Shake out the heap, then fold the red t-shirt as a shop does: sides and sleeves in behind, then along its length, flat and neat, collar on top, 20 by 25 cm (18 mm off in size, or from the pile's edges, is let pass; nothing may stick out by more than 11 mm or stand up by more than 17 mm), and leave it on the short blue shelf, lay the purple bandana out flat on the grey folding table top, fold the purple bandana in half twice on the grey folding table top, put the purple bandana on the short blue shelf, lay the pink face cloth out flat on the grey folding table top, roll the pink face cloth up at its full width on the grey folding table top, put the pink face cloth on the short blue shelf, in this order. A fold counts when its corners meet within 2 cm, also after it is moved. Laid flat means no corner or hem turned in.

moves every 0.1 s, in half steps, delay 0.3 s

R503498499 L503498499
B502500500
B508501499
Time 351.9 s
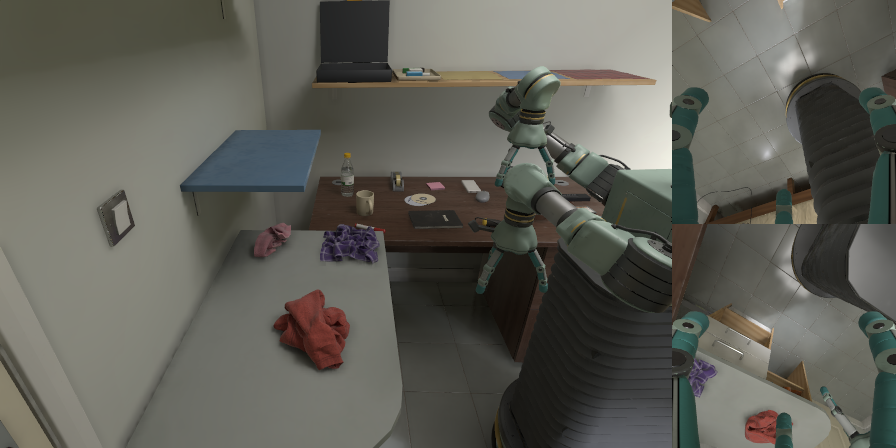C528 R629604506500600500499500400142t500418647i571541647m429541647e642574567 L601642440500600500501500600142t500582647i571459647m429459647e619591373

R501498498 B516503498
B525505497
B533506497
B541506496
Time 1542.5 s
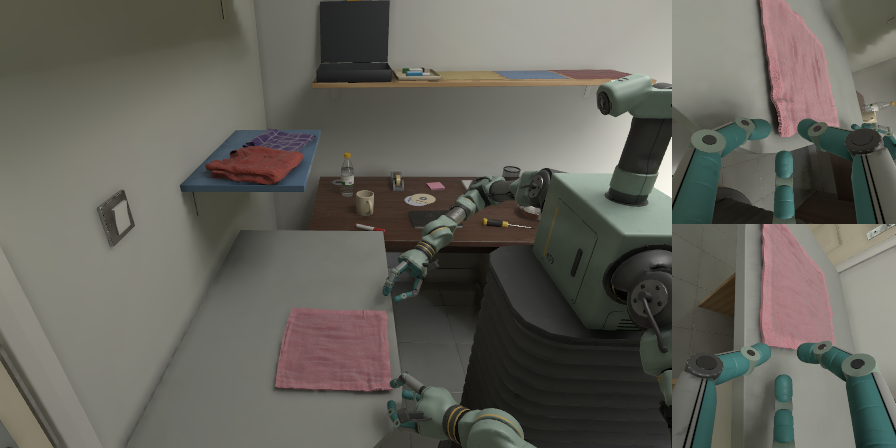C528 R540681475434545440425455549029t500477647i520511647m480511646e630639557 L532681390448546572473411537030t500523647i520488646m480488646e603647290

R485482490448534444500i502501500 L487482511521480461500m498499500
R483480489445536443500 L488482514523480458500
R485482490447538442500 L486480513522480460500
R486482488448538440500 L486482513522478460500
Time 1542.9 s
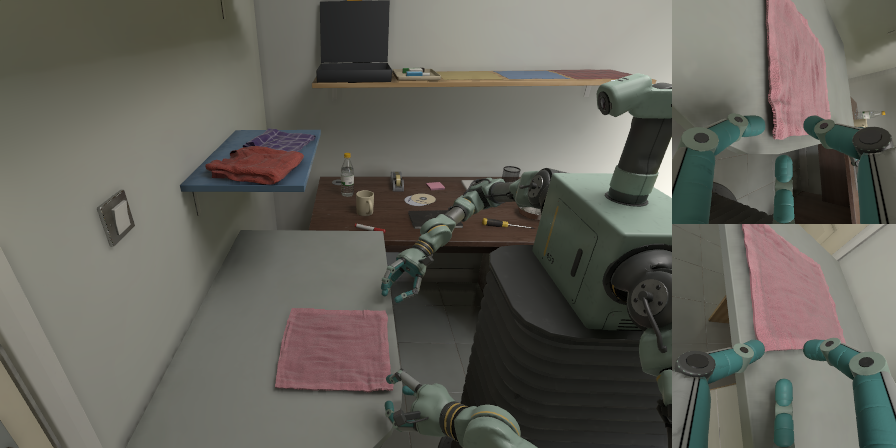C528 R538679475435547440425477562043t500470647i526515647m475514646e629641556 L531679391450547573461413529043t500530647i526486646m475485646e601648291

R485482490450540441500 L486480513522478460500
R483482489450540441500 L486484513521478457500
R483484489450540441500 L486482513521478457500
R483484489450540441500 L486484513520476459500
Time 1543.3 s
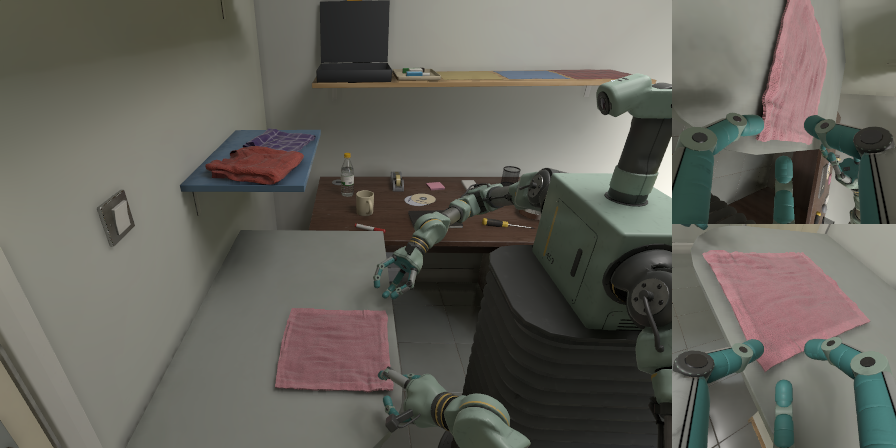C528 R536676473439550439441522577044t500470647i526515647m474515646e627645553 L528676394453549573439422512044t500530647i526485646m474485647e598651294

R483484489451542439500 L485484515520476459500
R484484487453544440500 L486486513518476459500
R484486487456544439500 L486486513519476458500
R483488489455544441500 L486488513519476458500e473510524
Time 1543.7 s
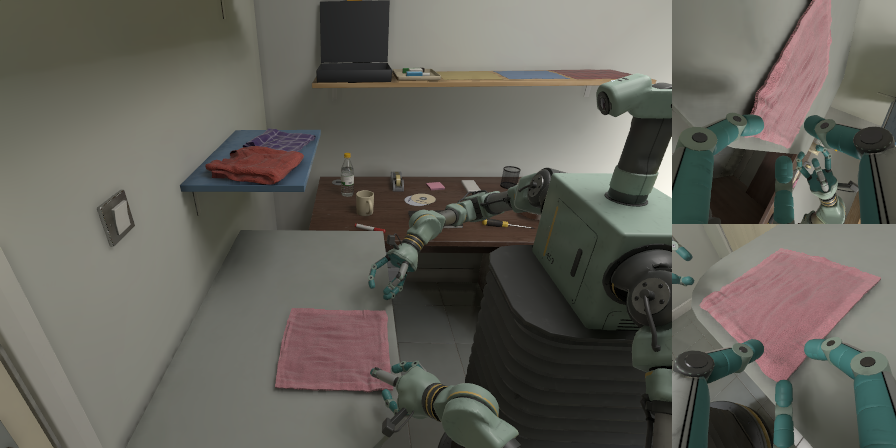C528 R533674471441552438469557576044t500470647i526515647m474515646e623651549 L526674396455551573422437497044t500530647i526485646m474485647e595654298

R483488489455544441500 L486488513519474458500
R483490489456544439500 L486490513518474459500
R485492490456546439500 L486490513518474459500
R485492490458546439500 L486492513516474459500
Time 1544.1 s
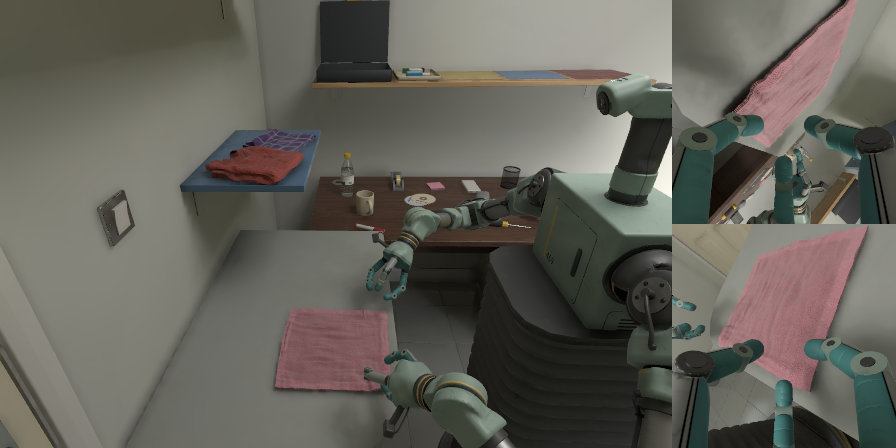C528 R530672469445555437516581556044t500470647i526515647m474515646e619656544 L523672398458554573410462477044t500530647i526485646m474485647e591656302

R483492489458548439500 L486494513516474459500
R484492487458548439500 L487494516516474459500
R484496487458548439500 L486496513516472459500
R483496489460548440500 L485496515515472460500
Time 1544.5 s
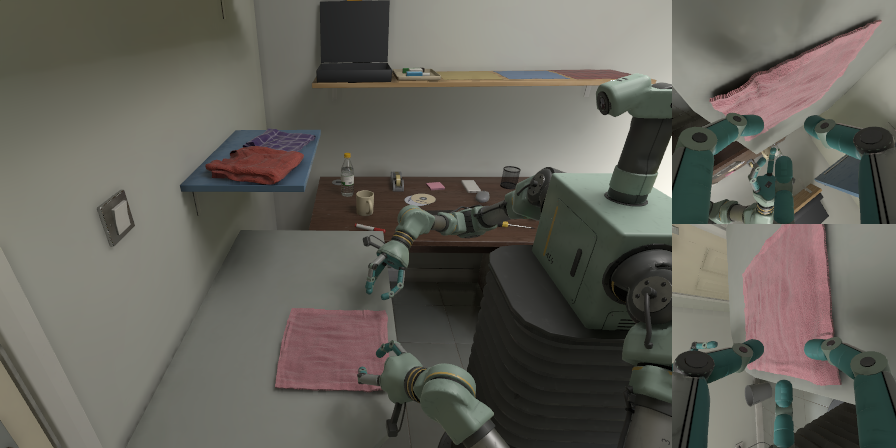C528 R527671467448557437556579525044t500470647i526515647m474515646e614661539 L521671401461557572409488460044t500530647i526485646m474485647e588658307

R483498489460548440500 L486496513515472460500
R483498489462550440500 L485498515515472460500
R484500487463550439500 L486500513515472460500
R483502489463550439500 L486502513513472459500
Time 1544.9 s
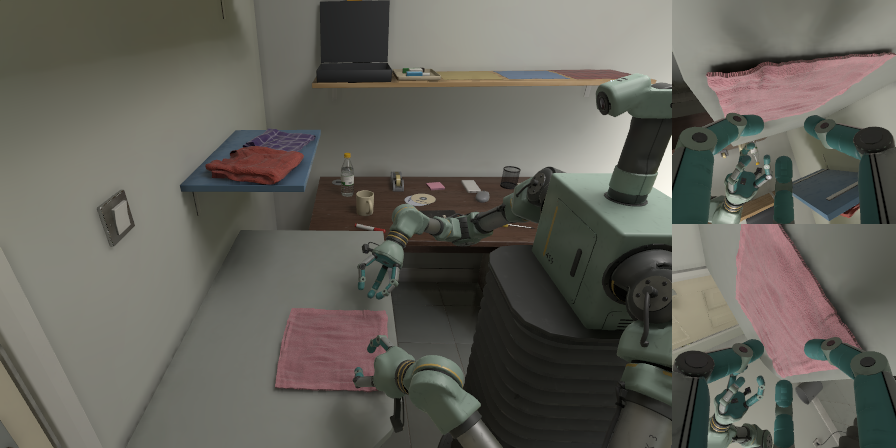C528 R524671465451559436581559493044t500470647i526515647m474515646e609664533 L519671403464559572415511448044t500530647i526485646m474485647e584661312

R483502489463552439500 L486502513513472459500
R483504489465552440500 L486502513513470459500
R483504489466552438500 L488504514513470459500
R484506487466552438500e470516451 L488506514512470461500
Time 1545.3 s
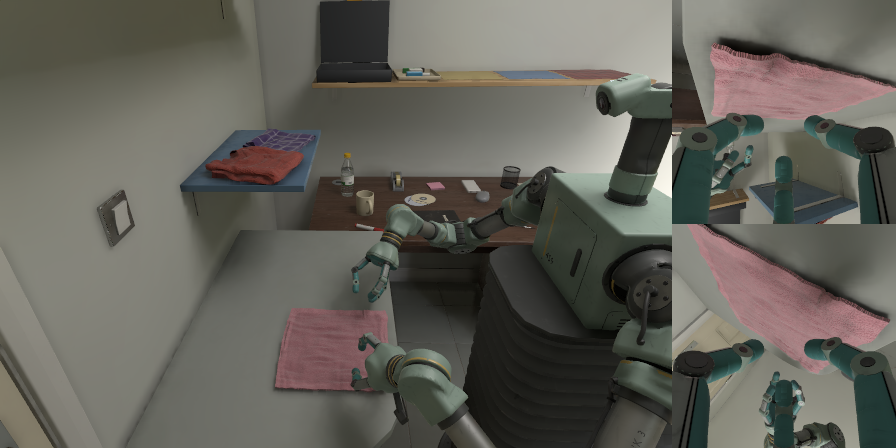C528 R521671463455562436588517455044t500470647i526515647m474515646e604668527 L516671405467562571432537436044t500530647i526485646m474485647e581663317

R483506489467554439500e472516451 L488508514510470460500
R484508487467554439500e474510461 L486508513510470460500
R483510489469554440500e474500477 L486508513510468460500
R483510489469556440500e475492491 L485510515510468460500
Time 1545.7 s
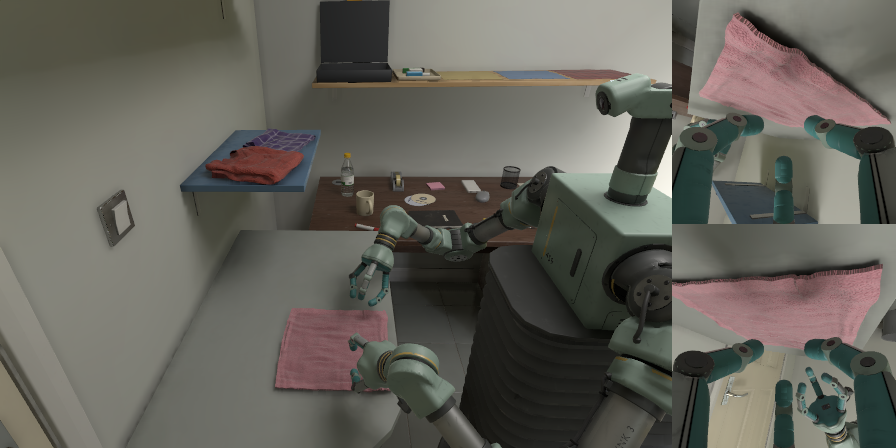C528 R518672462458564436572481433044t500470647i526515647m474515646e599670520 L513672407469564570452554430044t500530647i526485646m474485647e578664323

R485510490471556441500e475488496 L485510515510468460500
R483512489471556441500e476488494 L485512515509468462500
R480516487473554442500e475488491 L482516515508470464500
R476520482473550444500e474492481 L480520521509472466500
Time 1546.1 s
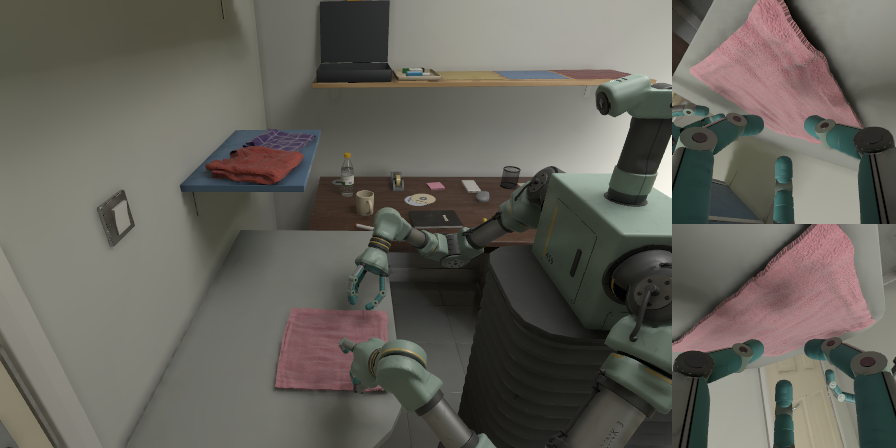C528 R515675460461567436531444423044t500470647i526515647m474515646e595671515 L511675410473567569483567428044t500530647i526485646m474485647e575666328

R474522481480540457500e474494481 L477524522505476473500
R476524482485528469500e479494484 L479522523505484482500
R483516489492516485500e486494492 L485516515501490489500
hold
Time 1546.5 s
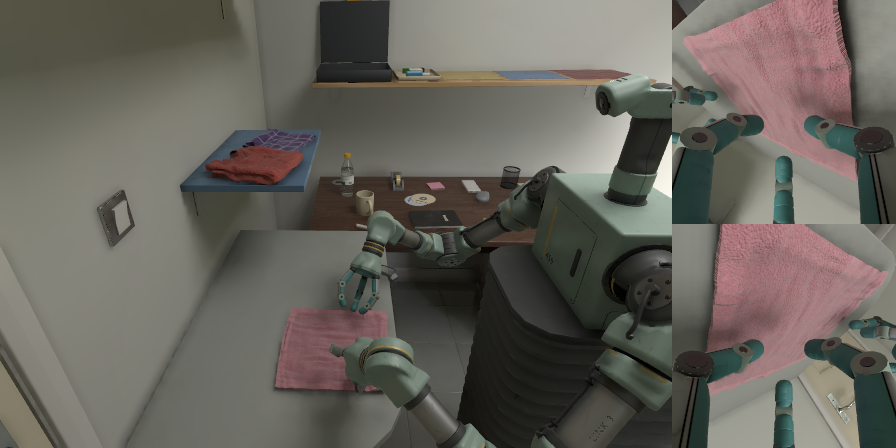C528 R511677457464569437485429431044t500470647i526515647m474515646e592669514 L507678413476569568511572431044t500530647i526485646m474485647e573667334

hold
hold
R503498499 L503498499
R501502498 L503502499
